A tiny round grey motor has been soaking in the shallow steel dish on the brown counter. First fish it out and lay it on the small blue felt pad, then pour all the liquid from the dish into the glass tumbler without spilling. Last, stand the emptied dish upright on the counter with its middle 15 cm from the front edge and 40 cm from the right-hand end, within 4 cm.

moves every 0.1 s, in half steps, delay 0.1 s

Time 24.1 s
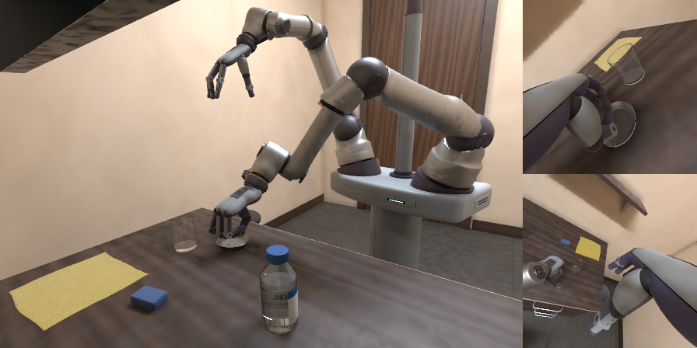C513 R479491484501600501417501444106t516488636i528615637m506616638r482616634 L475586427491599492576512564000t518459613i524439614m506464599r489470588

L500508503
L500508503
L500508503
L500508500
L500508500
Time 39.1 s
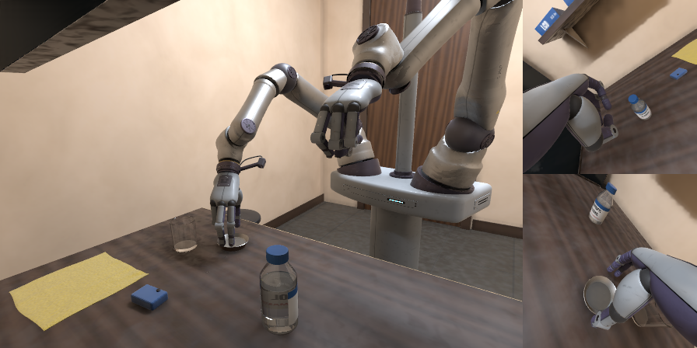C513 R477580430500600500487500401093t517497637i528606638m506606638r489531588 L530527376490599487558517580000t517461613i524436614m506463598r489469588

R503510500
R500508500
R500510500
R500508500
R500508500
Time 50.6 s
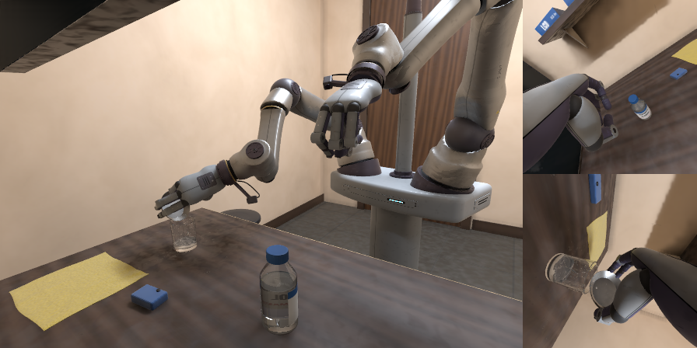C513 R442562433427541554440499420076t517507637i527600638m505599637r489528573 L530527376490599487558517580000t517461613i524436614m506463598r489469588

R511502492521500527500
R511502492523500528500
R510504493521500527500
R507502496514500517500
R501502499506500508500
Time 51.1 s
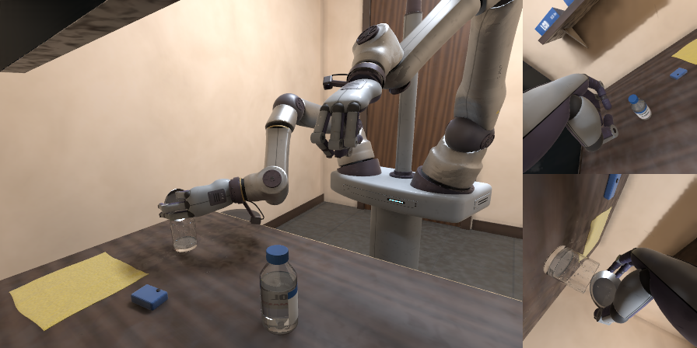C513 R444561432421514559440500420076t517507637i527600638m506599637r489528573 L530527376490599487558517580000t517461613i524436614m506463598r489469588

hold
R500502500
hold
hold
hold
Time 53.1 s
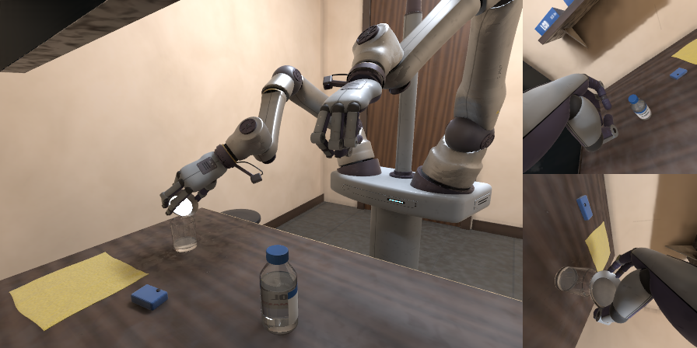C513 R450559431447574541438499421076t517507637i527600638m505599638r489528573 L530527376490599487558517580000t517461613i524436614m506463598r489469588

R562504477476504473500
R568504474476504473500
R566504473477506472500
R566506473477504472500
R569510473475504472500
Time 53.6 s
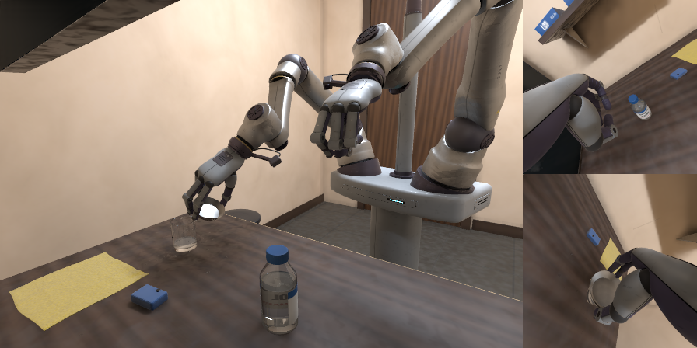C513 R468562424470592523434498425076t517507637i527600638m506599638r489528573 L530527376490599487558517580000t517461613i524436614m506463598r489469588

R568520474475504472500
R568532474477504472500
R565546474480504475500
R559558477483502480500
R548564483487502484500
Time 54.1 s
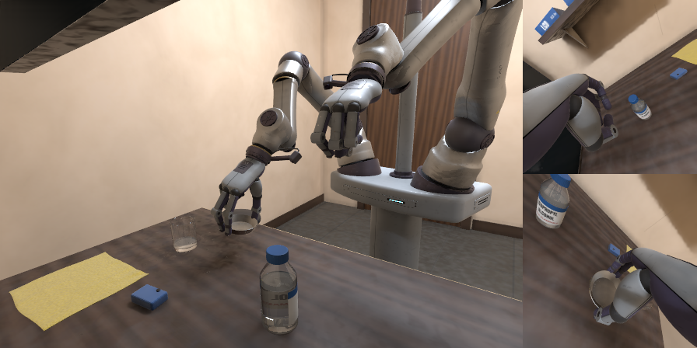C513 R487572416493600505431498427076t517507637i527600638m505599638r489528573 L530527376490599487558517580000t517461613i524436614m506463598r489469588

R535562487490502487500
R520552491t499506500
R506540497497500497500
R500526500
R500518500
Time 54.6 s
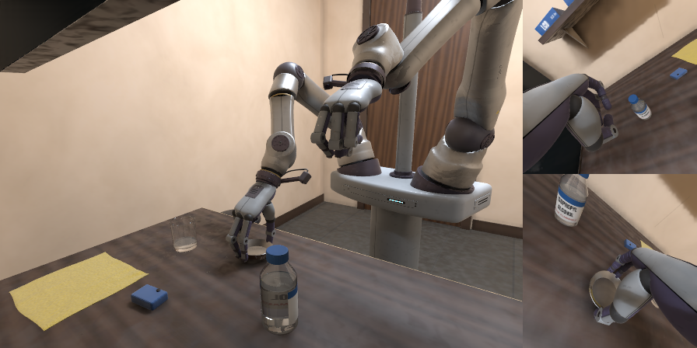C513 R493585414499600500430499428076t517507637i527600638m505599638r489528573 L530527376490599487558517580000t517461613i524436614m505463598r489469588

hold
R499502501
hold
hold
Rt500505500m500497500
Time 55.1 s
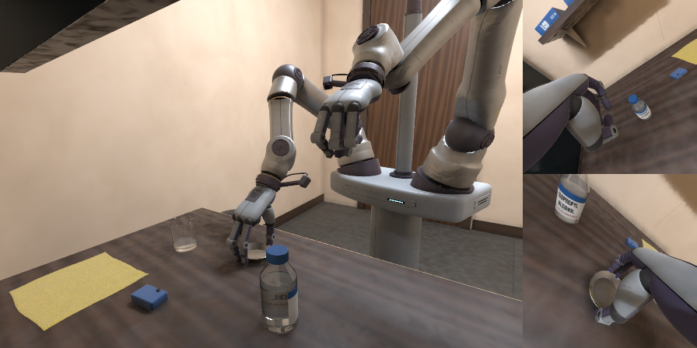C513 R493586414499600500431499428076t517507637i527600638m505599638r489528573 L530527376490599487558517580000t517461613i524436614m506463598r489469588

Rt500502500i500499500m500499500
Rt500499500i500501500m500501500
Rt500499500i500502500m500501500
Rt500498500i500502500m500502500
Rt500498500i500503500m500503500
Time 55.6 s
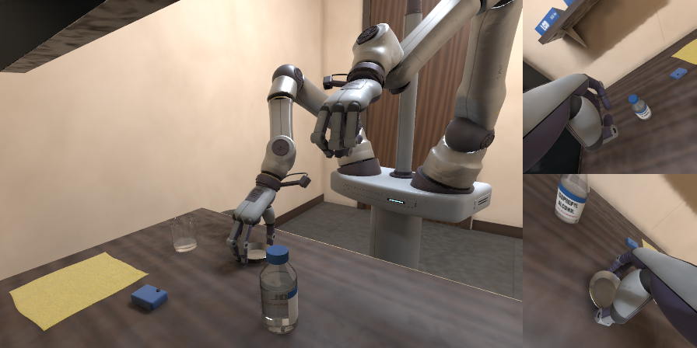C513 R493586414499600500431499428079t517505636i527602638m505601638r489528573 L530527376490599487558517580000t517461613i524436614m506463598r489469588

Rt500493500i501505500m500506500r500500503
Rt500492500i501505500r500501509
Ri500502500r500502510
Rr500502510
Rr500502507
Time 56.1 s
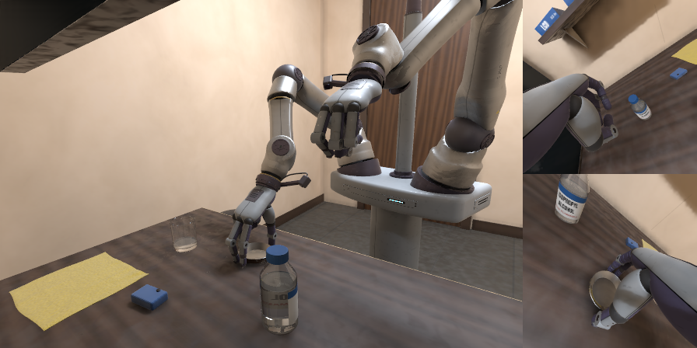C513 R493586414499600500431499428093t517497636i528607638m505606638r489530583 L530527376490599487558517580000t517461613i524436614m506463598r489469588

hold
hold
Rr500500501
R500498500
R500484500
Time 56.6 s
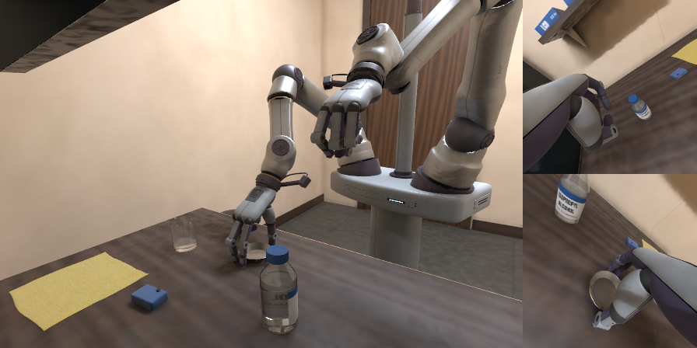C513 R492585414499600500431499428093t517497636i528606638m505606638r489531588 L530527376490599487558517580000t517461613i524436614m505463598r489469588

R501466499
R501442499
R499426501
R492416503503498503500
R480418506506498506500
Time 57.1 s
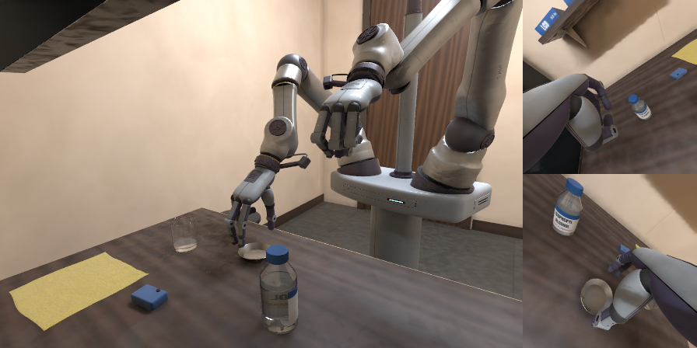C513 R492570415498600500431499428093t517497636i528606638m505606638r489531588 L530527376490599487558517580000t517461613i524436614m505463598r489469588

R455436514510494513500
R431460521514490520500
R418484526518488524500
R412494528520488525500
R414502530521488524500
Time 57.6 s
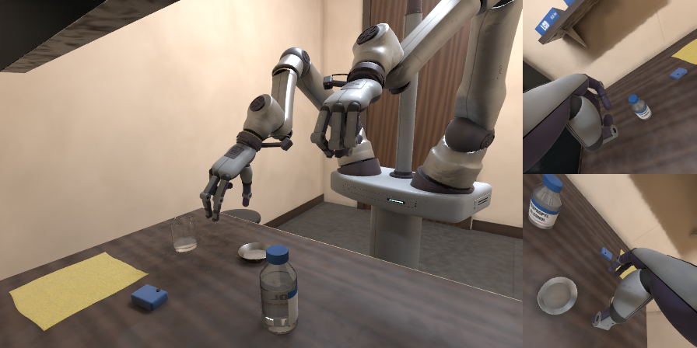C513 R473559421480597513438498422093t517497636i528606638m505606638r489531588 L530527376490599487558517580000t517461613i524436614m506463598r489469588

R415502528521488524500
R417502527518488524500
R425502524517490523500
R442502518513492518500
R463500511508494511500
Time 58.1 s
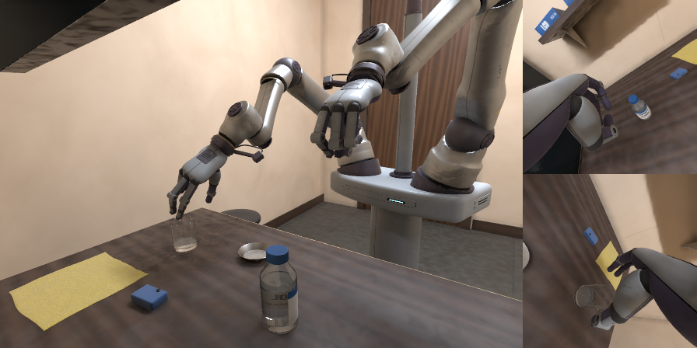C513 R451560428459588526447500415093t517497636i528606638m505606638r489531588 L530527376490599487558517580000t517461613i524436614m506463598r489469588

R480500506
R493500501
hold
hold
R497510500
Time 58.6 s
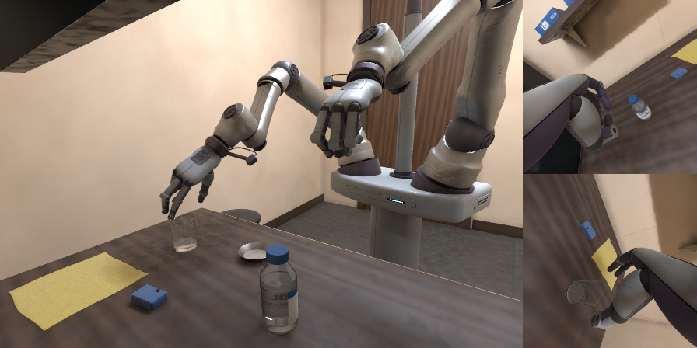C513 R449560429458587526447500415093t517497636i528606638m505606638r489531588 L530527376490599487558517580000t517461613i524436614m505463598r489469588

R496522501
R492536503
R490544501500500503500
R489548503
R489546503
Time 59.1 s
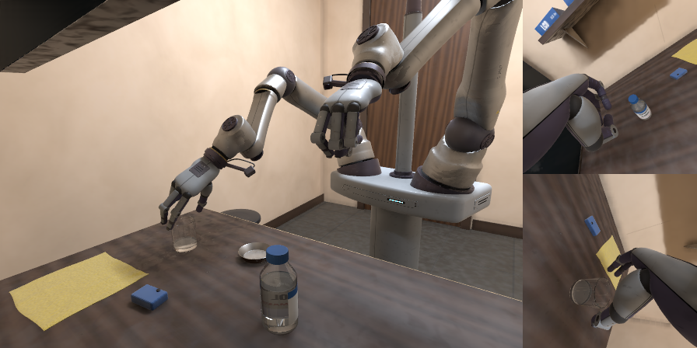C513 R447569429457586527447500415093t517497636i528606638m506606638r489531588 L530527376490599487558517580000t517461613i524436614m505463598r489469588

R490538501
R493528501
R496514501
hold
hold
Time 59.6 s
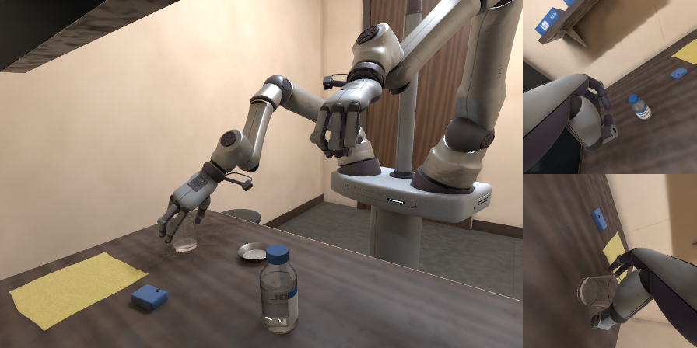C513 R445576430457586526447499415093t517497636i528606638m505606638r489531588 L530527376490599487558517580000t517461613i524436614m506463598r489469588

hold
Rt500507500i499495500m500495500
hold
Rt500507500i500495500m500495500
Rt500506500i500495500m500495500
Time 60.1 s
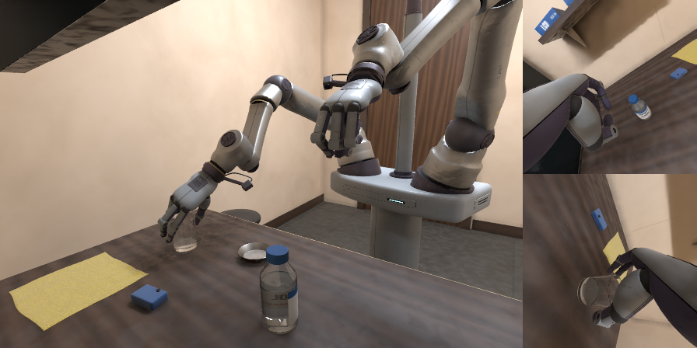C513 R445576430457586526447499415082t517503636i527602638m506602638r489531588 L530527376490599487558517580000t517461613i524436614m506463598r489469588

Rt500506500i500495500m500495500
Rt500506500i500495500m500495500
Rt500505500i500495500m500495500
Rt500505500i500495500m500495500
Rt500505500i500495500m500495500
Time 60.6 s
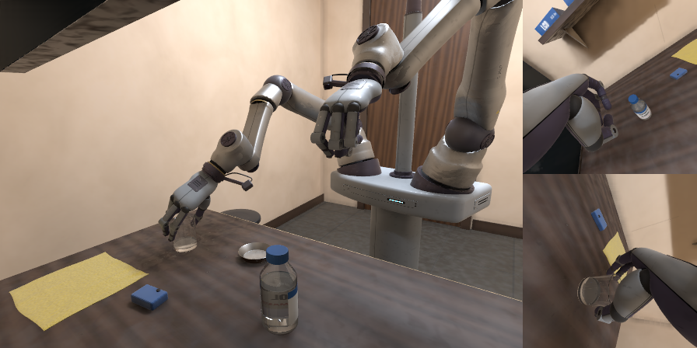C513 R445576430457586526447499415066t517511636i526594638m506594638r489531588 L530527376490599487558517580000t517461613i524436614m505463598r489469588

Rt500499500i500495500m500495500
Rt500498500i500495500m500495500
Ri500495500m500495500
Ri500501500m500495500
Rm500495500
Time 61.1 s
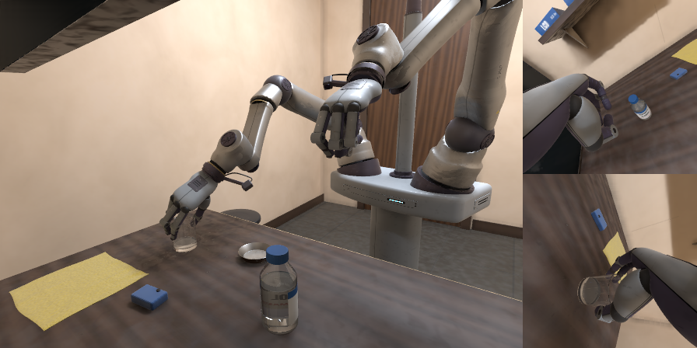C513 R445576430457586526447499415060t517511636i526588638m506586638r489531588 L530527376490599487558517580000t517461613i524436614m505463598r489469588

Rt500503500i500499500m500499500
Rt500508500i500495500m500498499r500499498
Rt500513500i499493500m500496499r500498495
Rt500513499i500494499m500494498
Rt501513499i499493499m500493498r500499495
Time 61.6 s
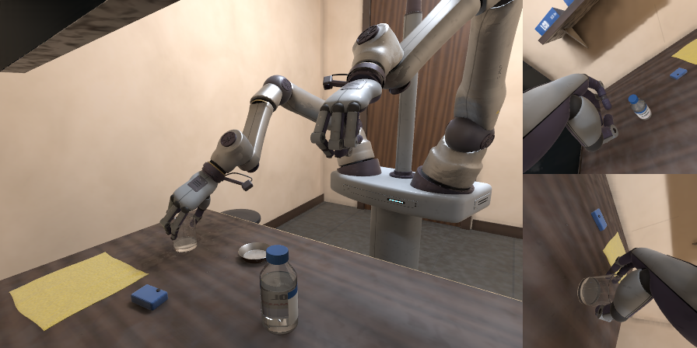C513 R445576430457586526447500415057t516513637i526587638m505586638r489529584 L530527376490599487558517580000t517461613i524436614m506463598r489469588

Rr500499495
Rr500499495
Rm500493499r500499495
Rr500499495
R503494497r500499495
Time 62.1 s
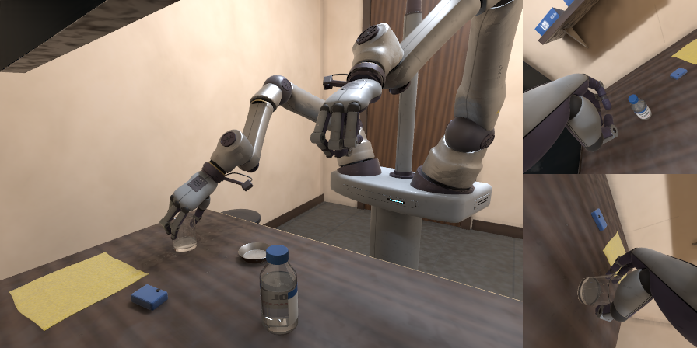C513 R445576430457586526447500415056t516513637i526587638m506585638r489527576 L530527376490599487558517580000t517461613i524436614m506463598r489469588

R506486492
R510474484500498500500r500500497
R517464475500496500500
R527464462500490500500r500501498
R534476449500484500500
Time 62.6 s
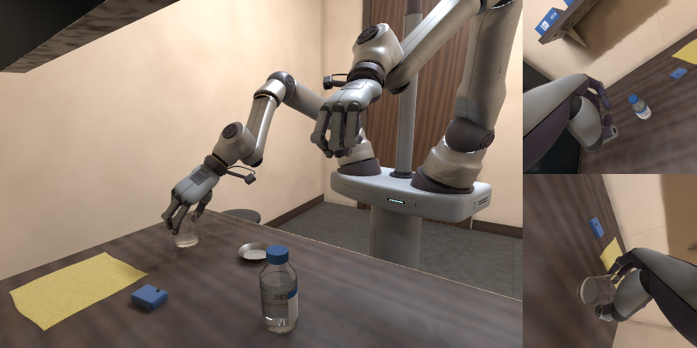C513 R449569424456586525451500413056t517513637i526587638m506585638r489527571 L530527376490599487558517580000t517461613i524436614m506463598r489469588

R540488441500478500500
R545496435500474500500
R547498433500472500500
R547500433500472500500
R542502438500474500500
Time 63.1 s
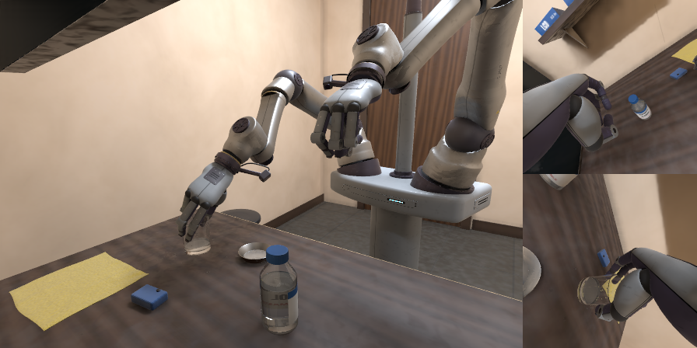C513 R461568406452586514472500404056t517513637i526587638m505585638r489528571 L530527376490599487558517580000t517461613i524436614m505463598r489469588

R541504439499474499500
R534512449500480497500
R524522462500490500500
R517530475
R511528483
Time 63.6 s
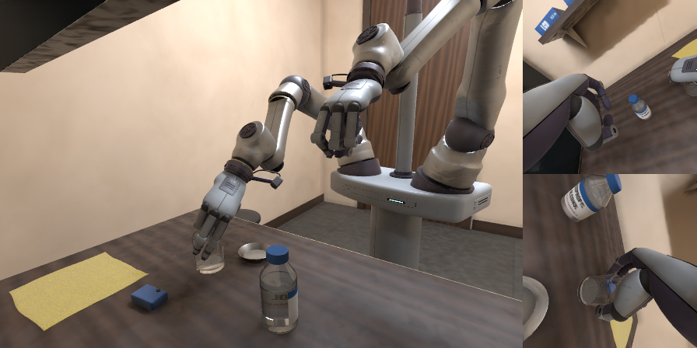C513 R469572394450587507486500401056t517513637i526587638m506585638r489528571 L530527376490599487558517580000t517461613i524436614m506463598r489469588

R506520489
R501514496
R500506500
hold
R500500500500498500500
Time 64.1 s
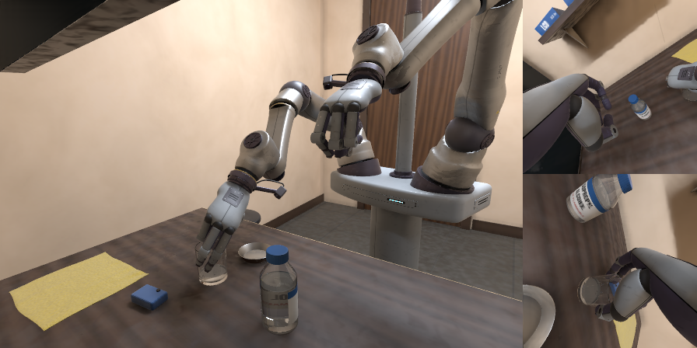C513 R470576393450587507486500401056t517513637i526587638m505585638r489528571 L530527376490599487558517580000t517461613i524436614m505463598r489469588

hold
hold
R500500500t500507500i500497500m500497500
Rt501500500i500501500m500501500
Rt500499500
